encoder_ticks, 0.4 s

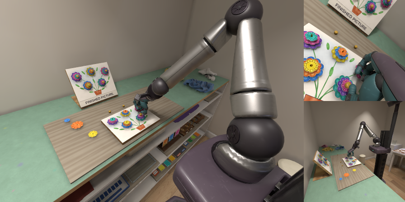R joints 30 45 45 119 -123 25 103, 523 82 65, 0 0 -100, 98 18 0, 14, tips 17 27 106, 17 67 108, 7 44 70, -10 41 62, -21 40 56. Torso joints 743. Base. Camera -3 366 542, 69 -47 -56, -51 -86 9
2386,2557,2555,3399,650,2328,3221,14,17,27,106,17,67,108,7,44,70,-10,41,62,-21,40,56,743,0,0,2048

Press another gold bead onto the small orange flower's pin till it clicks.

2251,2597,2500,3251,859,2432,3208,13,17,27,106,17,67,107,6,44,74,-10,40,65,-21,39,58,743,0,0,2048
